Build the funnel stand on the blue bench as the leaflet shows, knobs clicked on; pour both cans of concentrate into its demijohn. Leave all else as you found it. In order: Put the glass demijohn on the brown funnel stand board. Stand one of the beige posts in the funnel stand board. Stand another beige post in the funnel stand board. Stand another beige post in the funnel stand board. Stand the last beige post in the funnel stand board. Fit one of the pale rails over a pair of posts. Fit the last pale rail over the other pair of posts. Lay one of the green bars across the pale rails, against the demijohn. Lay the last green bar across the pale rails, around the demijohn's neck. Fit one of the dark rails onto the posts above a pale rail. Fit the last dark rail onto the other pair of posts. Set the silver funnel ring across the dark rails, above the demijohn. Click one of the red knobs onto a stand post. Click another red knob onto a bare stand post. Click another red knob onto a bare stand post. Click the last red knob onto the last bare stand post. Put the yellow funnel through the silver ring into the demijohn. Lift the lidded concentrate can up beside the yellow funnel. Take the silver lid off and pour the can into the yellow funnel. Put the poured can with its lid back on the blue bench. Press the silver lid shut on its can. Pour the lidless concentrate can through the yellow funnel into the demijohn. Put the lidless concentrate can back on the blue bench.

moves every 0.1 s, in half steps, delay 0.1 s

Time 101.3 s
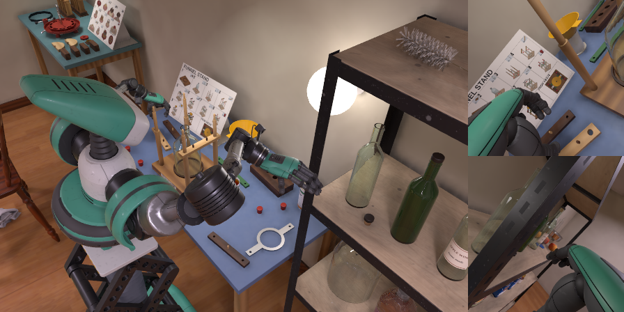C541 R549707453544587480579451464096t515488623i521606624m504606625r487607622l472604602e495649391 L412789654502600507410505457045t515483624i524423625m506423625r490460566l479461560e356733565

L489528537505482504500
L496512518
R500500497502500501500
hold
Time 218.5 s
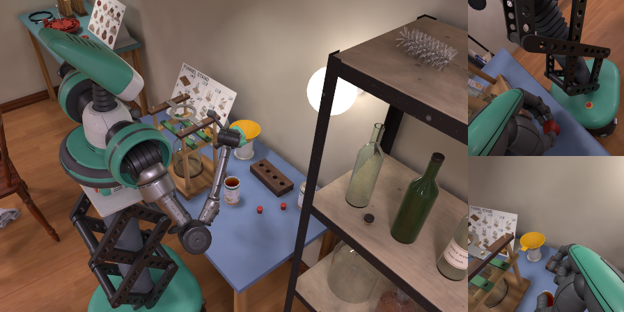C541 R495739541457581540568500573024t516520607i517574608m506544574r490540566l479540560e473759448 L392825613500600500461500592016t516467623i524437625m506437625r490460562l479461556e334713625

Lr500500497l500500498
hold
L500490500t502473489r500499497l500499498
L500472500
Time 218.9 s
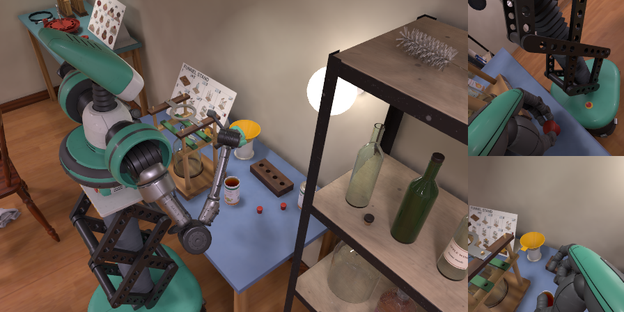C541 R495739541457581540568500573024t516520607i517574608m506544574r490540566l479540560e473759448 L392824613500600500461500592016t515467623i524437625m506437625r490460559l479460553e334713625

L500448503
L502428504t502474489i498513495m500514494r500499498l500499498
L504410508t502475490i498513496
L507394513l500499499
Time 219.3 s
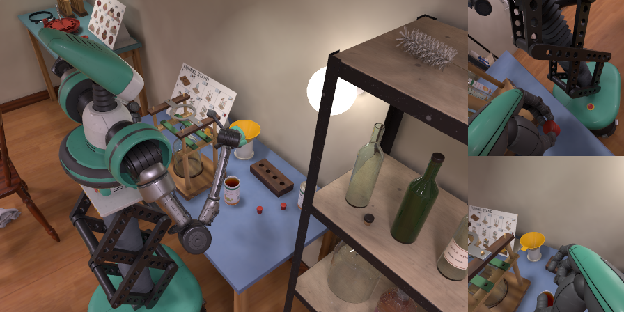C541 R495739541457581540568500573024t516520607i517574608m506544574r490540566l479540560e473759448 L392811614500600500461500592016t515468623i524437625m506437625r490459557l478459551e328706623

L508386516i498512496r499499499
L509386517499498502500t502476491m499513495r499498499e465466473
L509386517e465476470
L511386516
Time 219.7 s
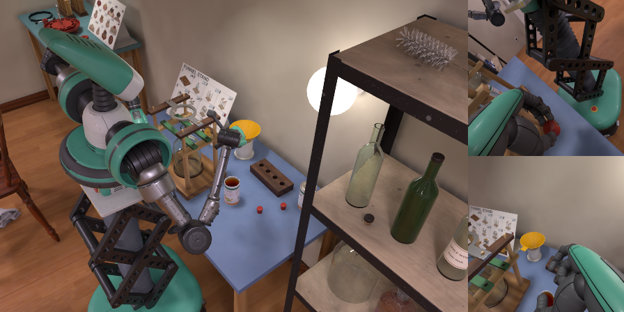C541 R495739541457581540568500573024t516520607i517574608m506544574r490540566l479540560e473759448 L394785617500600500460500592016t515468624i524437625m505437625r490457556l478458551e321698617

L512384511t502477491i498511496
L511384508500500503500t502478492m500512495
L515384507
L519384502
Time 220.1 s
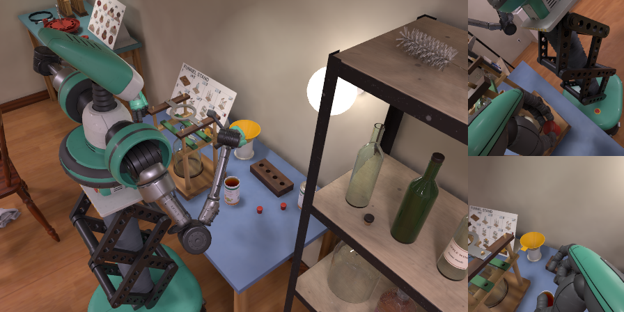C541 R495739541457581540568500573024t516520607i517574608m506544574r490540566l479540560e473759448 L397761619500600501461499592016t515468624i524438625m505437625r490457556l478458551e317695613

L522386497
L526388492
L534390485
L543394477
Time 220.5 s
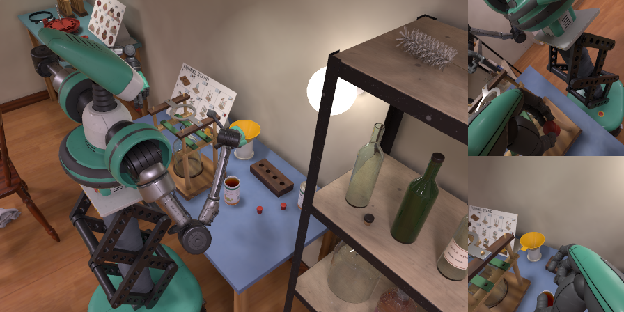C541 R495739541457581540568500573024t516520607i517574608m506544574r490540566l479540560e473759448 L402739616500600500461499592016t515468624i524438625m505437625r490457556l478458551e318695614

L554406466
L564424456500500500500
L565452454
L560488458
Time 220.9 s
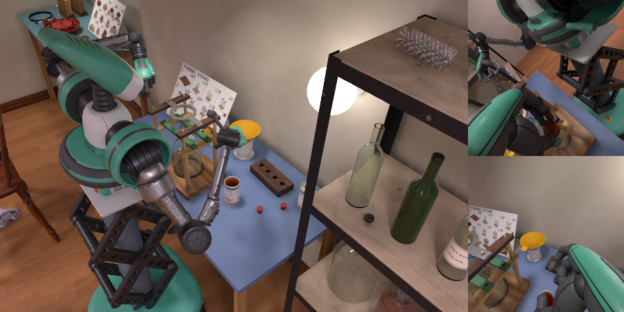C541 R495739541457581540568500573024t516520607i517574608m506544574r490540566l479540560e473759448 L413726609499600501461499592016t515468624i524438625m505437625r490457556l478458551e328698623

L544518468
L522536481500500497500
L506532492
L500518497
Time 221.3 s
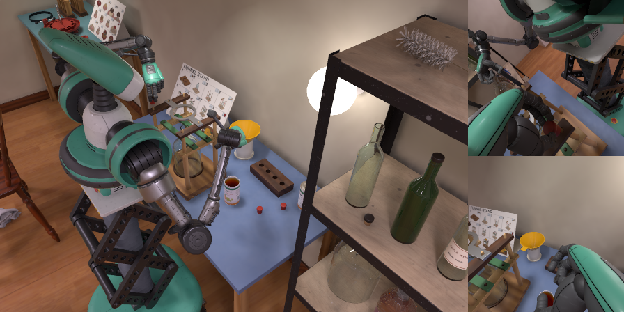C541 R495739541457581540568500573024t516520607i517574608m506544574r490540566l479540560e473759448 L419731604500600501461499592016t515468624i524438625m505437625r490457556l478458551e332700625

hold
hold
hold
L500500500
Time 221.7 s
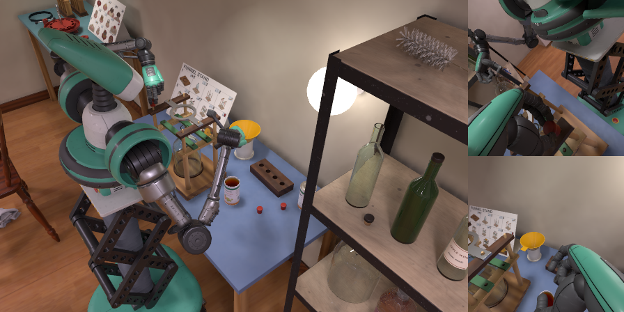C541 R495739541457581540568500573024t516520607i517574608m506544574r490540566l479540560e473759448 L419732604500600501461500592016t515468624i524438625m505437625r490457556l478458551e331700625

L500504497
L501508496
L501508496
L500508497
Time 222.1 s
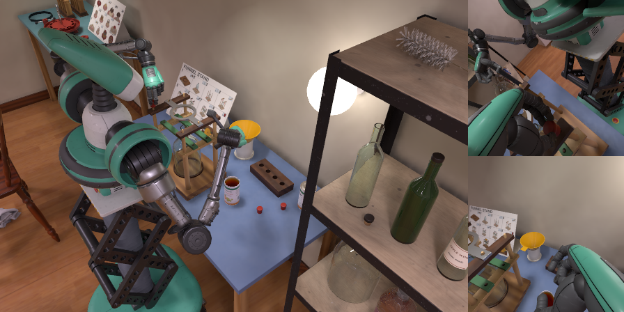C541 R495739541457581540568500573024t516520607i517574608m506544574r490540566l479540560e473759448 L419733604500600501461499592016t515468624i524438625m505437625r490457556l478458551e331700625

L500510500
L500510500
L500510500
L500510500
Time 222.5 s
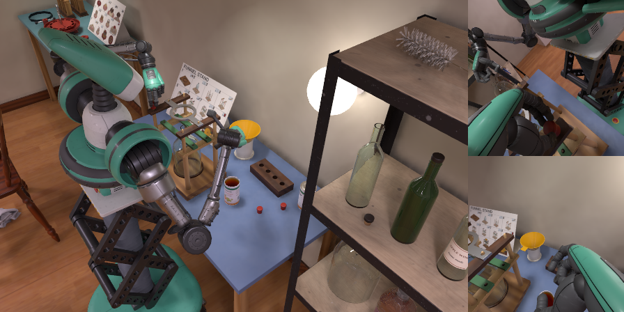C541 R495739541457581540568500573024t516520607i517574608m506544574r490540566l479540560e473759448 L419735604500600501461500592016t515468624i524438625m505437625r490457556l478458551e331700625

L500510500
L500510500
L500510500
L500514500
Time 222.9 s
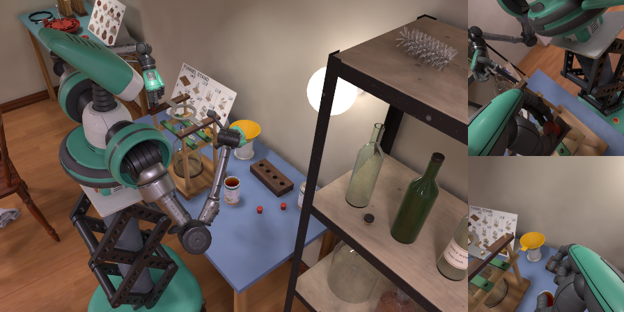C541 R495739541457581540568500573024t516520607i517574608m506544574r490540566l479540560e473759448 L419737604501600501461500592016t515469624i524438625m505437625r490457556l478458551e331700625

L500518500t502476491i498511496
L499520502
L500524503499500502500t503474489m500513494
L500500503t504472488i498512496
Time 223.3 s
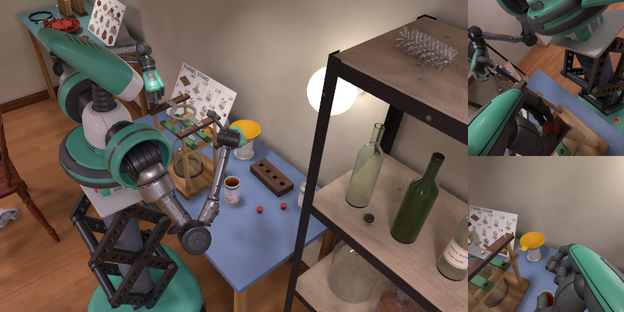C541 R495739541457581540568500573024t516520607i517574608m506544574r490540566l479540560e473759448 L419737603501600500461500592016t515469623i524438624m506438624r490457556l478458551e331700624

hold
L500502503500500500500
Li498513496m500514494
hold
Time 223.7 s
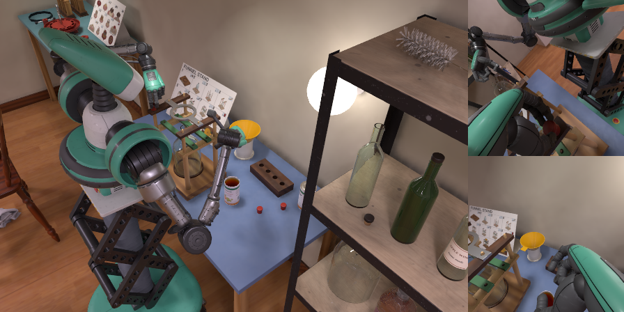C541 R495739541457581540568500573024t516520607i517574608m506544574r490540566l479540560e473759448 L419737604500600500461500592016t515468623i524438625m506437624r490457556l478458551e331700625

hold
hold
Lt503473489
Lt501485495i498507498m499508497
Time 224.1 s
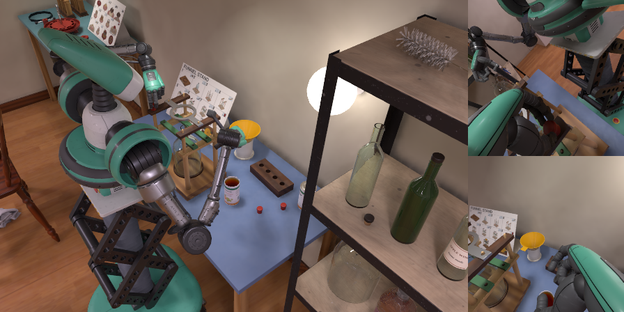C541 R495739541457581540568500573024t516520607i517574608m506544574r490540566l479540560e473759448 L419737604500600500461500592016t515469623i524438625m506437624r490457556l478458551e331700625

L500500500t500499500i500501500m500501500
Lt500501500i500499500m500499500
Lt500501500i500498500m501498500
Lt500501500i500498500m500498500
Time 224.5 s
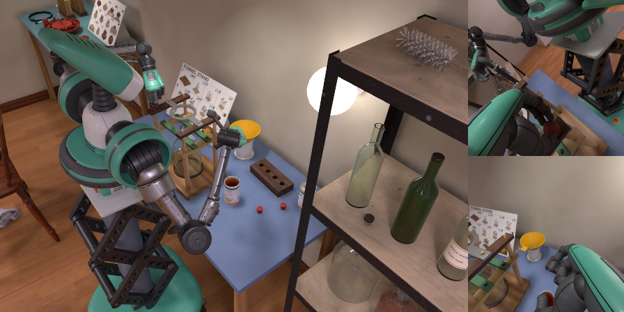C541 R495739541457581540568500573024t516520607i517574608m506544574r490540566l479540560e473759448 L419737604500600500461500592020t515471624i524436625m507435625r490457556l478458551e331700625

Lt500502500i500497500m500497500
Lt500508500i500492500m500492500r500501502l500501501
Lr500502506l501502505
Lt500505500m500496500r500501504l500501504
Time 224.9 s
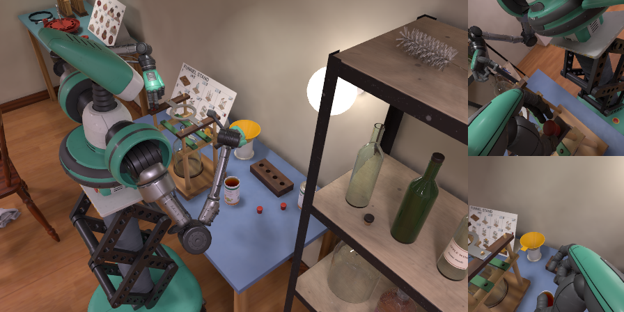C541 R495739541457581540568500573024t516520607i517574608m506544574r490540566l479540560e473759448 L419737604500600500461500592033t515477624i524429625m507428625r490458558l478460553e331700625

L500496500r500503504l500501503
L500480500r500502504l500500502
L499458502
L496440505i499500500l501500502
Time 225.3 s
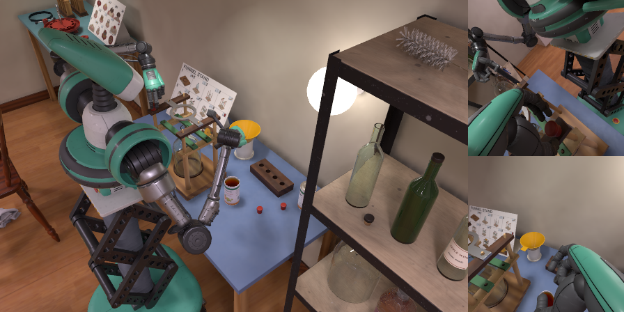C541 R495739541457581540568500573024t516520607i517574608m506544574r490540566l479540560e473759448 L419733604500600500461500592036t515479624i524428625m506428625r490461564l478460556e331700625

L493436510r500500502
L481450525l500500502
L464472543499500502500r500499501l500500502
L448504561r500499501
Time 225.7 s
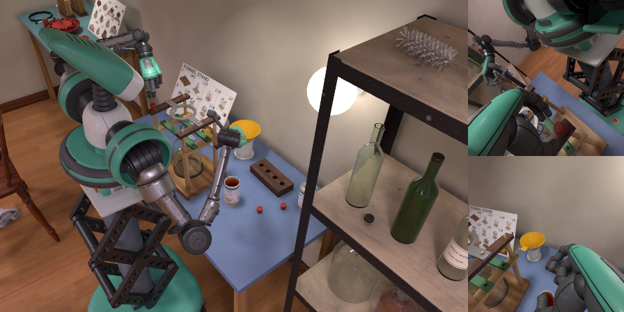C541 R495739541457581540568500573024t516520607i517574608m506544574r490540566l479540560e473759448 L414723610501600500461500592036t515479624i523428625m506428625r490460566l478460559e330698624

L439532569t500503501i500497501m500497501
L437558565l501501500
L441574558500502503500t500502500i500498500
L447584550m500499500
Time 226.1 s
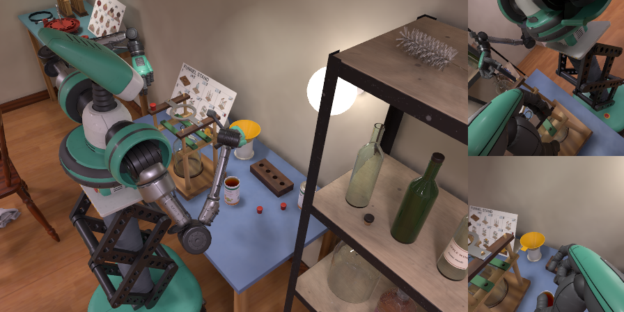C541 R495739541457581540568500573024t516520607i517574608m506544574r490540566l479540560e473759448 L403733621500600500461500592042t515482625i523425626m506425626r490460566l479461559e321695617

L452590544
L453596535500500500500
L454598530
L455600526e495502494
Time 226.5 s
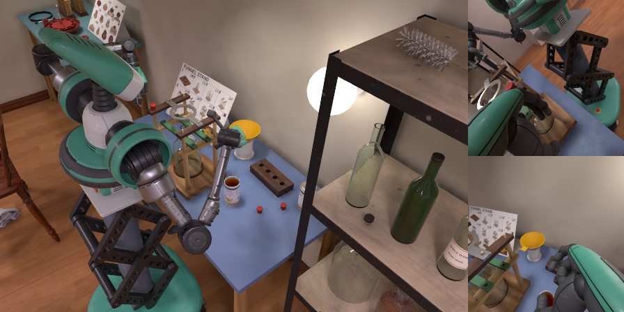C541 R495739541457581540568500573024t516520607i517574608m506544574r490540566l479540560e473759448 L394753629500600499461501592042t515482624i523425625m506425626r490460566l479461559e317693613

L457600523500502500500e498506499
L458602518e502510504
L458600518
L458602516
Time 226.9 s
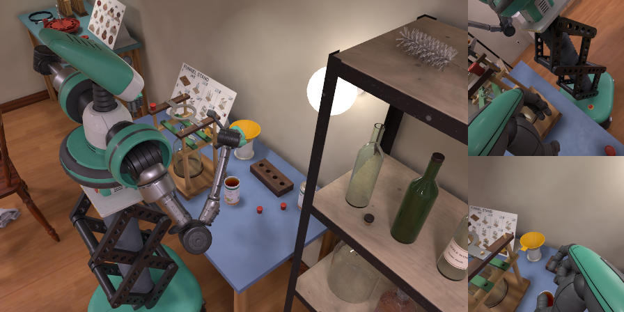C541 R495738541457581540568500573024t516520607i517574608m506544574r490540566l479540559e473758448 L385773634500600499462501592042t515482624i523425625m506425626r490460566l479461559e318694614

L456604514
L457602513
L459602511501498498500
L463602509
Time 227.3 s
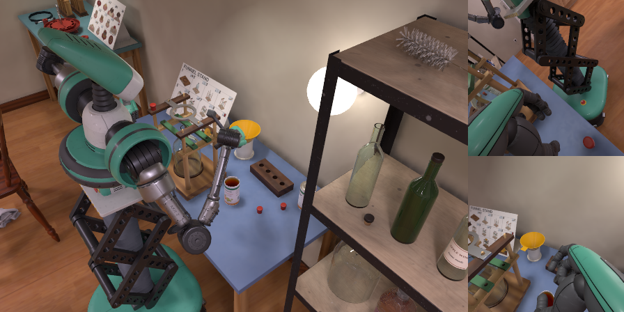C541 R495739541457581540568500573024t516520607i517574608m506544574r490540566l479540560e473759448 L376795637500600499461501592042t515482624i523425625m506425626r490460566l479461559e321698617

L466600509
L475584506
L483562502
L493534500
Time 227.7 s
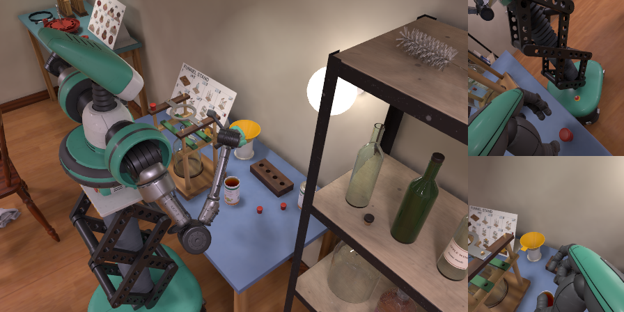C541 R495739541457581540568500573024t516520607i517574608m506544574r490540566l479540560e473759448 L371812638500600499461501592042t515482624i523425625m506425626r490460566l479461559e327704622

hold
hold
hold
hold
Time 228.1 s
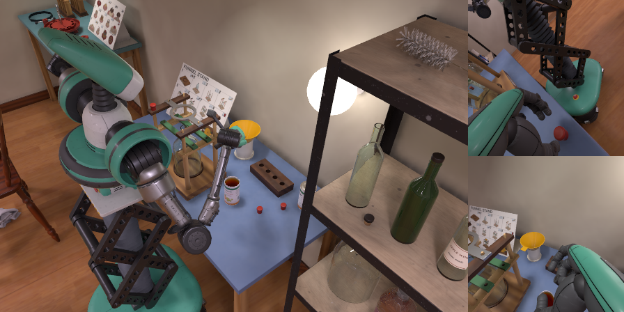C541 R495739541457581540568500573024t516520607i517574608m506544574r490540566l479540560e473758448 L371814638500600500461500592042t515482624i523425625m506425626r490460566l479461559e327705622

L503514502
L503530502
L502540501
L502540501t500498500i500502500m500503500
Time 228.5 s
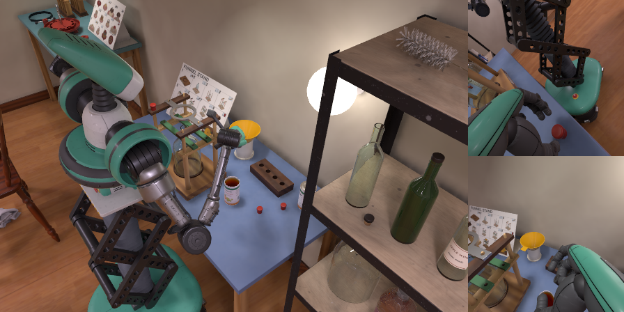C541 R495739541457581540568500573024t516520607i517574608m506544574r490540566l479540560e473758448 L371820639500600500461500592042t515482624i523425625m506425626r490460566l479461559e330708623

L500536500t500492500i500508500m500509500
L498528499t500488500i500512500m500513500
L500516500t500489500i500512500m500511500
Lt500495500i500505500
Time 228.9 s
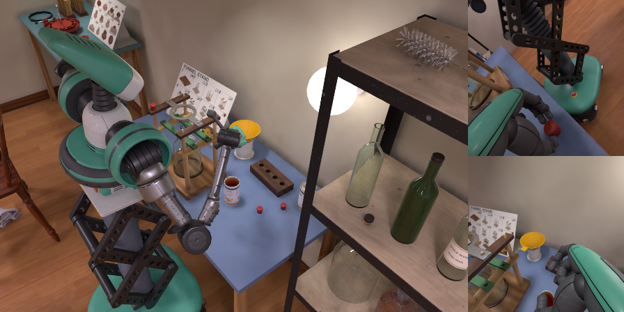C541 R495739541457581540568500573024t516520607i517574608m506544574r490540566l479540560e473758448 L371825639500600500461500592020t515471624i524437626m507437626r490460566l479461559e333711625

Lt500501500i500500499m500502499
Lt501489497i499505498m499507497r500500498l500499499
Lt503476491i498511496m499512494r500500497l500500498
Lt504468487i498515495m499515493r500500497l501500497
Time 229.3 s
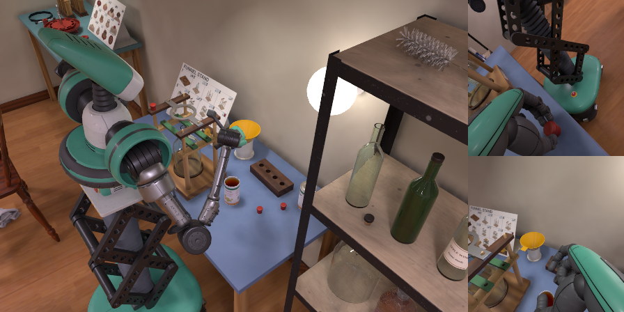C541 R495739541457581540568500573024t516520607i517574608m506544574r490540566l479540560e473758448 L371825639500600500461500592017t515470624i523438625m506438625r490460564l479461558e333711625

Lt503470487i498515495r500500497l501500497
Lt503470487i498517494m500516493r500500497
Lt503471488r500500497l500500498
Lt502472488i497516494r500500497l500500498
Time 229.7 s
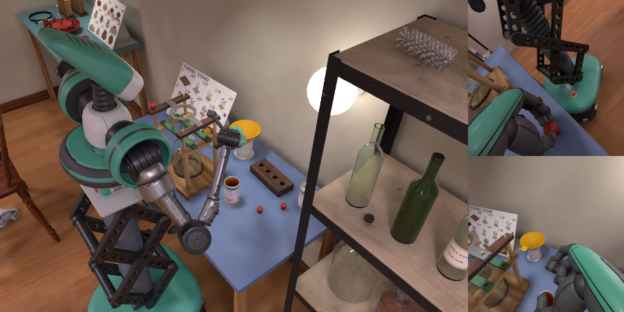C541 R495739541457581540568500573024t516520607i517574608m506544574r490540566l479540560e473758448 L371825639500600500461500592016t516469624i524438625m507438625r490460561l479461555e333711625

Lt502474489i497514495m498514493l500499498
Lt502476491i497512496m498513494r500499497l500499498
L500498500t502479493i498511497m499511496l500499498
L500482500t502480494
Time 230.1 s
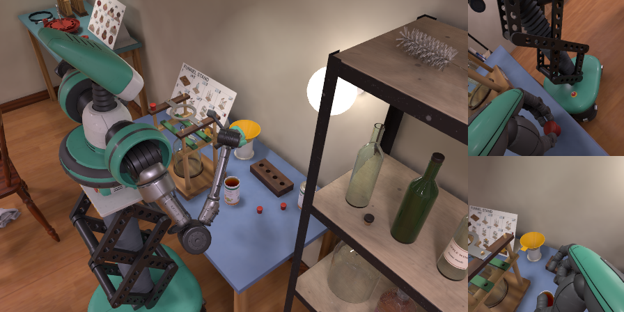C541 R495739541457581540568500573024t516520607i517574608m506544574r490540566l479540560e473758448 L371824639500600500461500592016t515470624i523438625m507438626r490459557l478459552e333711625

L503464500500498500500i499511496r500499499l500499499
L508440499500496500500t501481494i499509497m499510496l500499499
L518422499499496502500t501483494i498508497m499509496r500499499
L533408500499494502500t501484495i498507498m499508497r499499499
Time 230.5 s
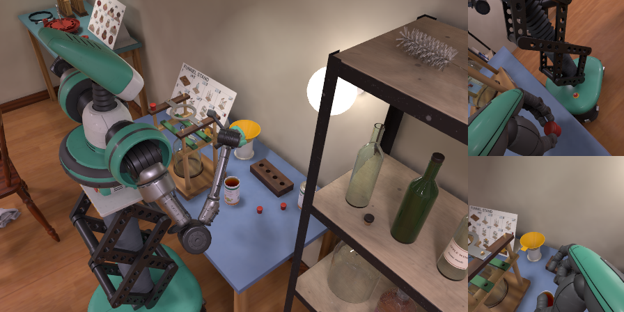C541 R495739541457581540568500573024t516520607i517574608m506544574r490540566l479540560e473758448 L373812639500600500459500591017t515470624i524438625m506439626r490458556l478458551e328705622

L544402498499492502500r499499499
L552400497499490502500t502481494i499509497m500509496r500499499
L555400497498490503500
L558402497498488503500r500499500
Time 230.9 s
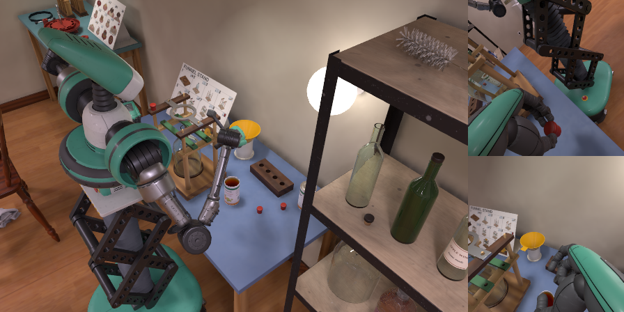C541 R495739541457581540568500573024t516520607i517574608m506544574r490540566l479540560e473758448 L382794638499600499454500589017t515470624i524438625m507438626r490457556l478458551e323699619

L558402497499488502500e487494490
L558402497500488500500
L560402498500488500500
L561404496499488502500
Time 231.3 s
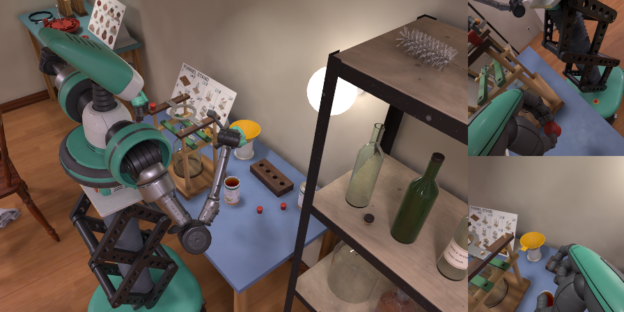C541 R495739541457581540568500573024t516520607i517574608m506544574r490540566l479540560e473758448 L396771637498600499445500584017t515470624i524439625m507438626r490457556l478458551e321697617

L564404496499488502500
L564406496500488500500
L564406496501486498500
L564406496500486500500
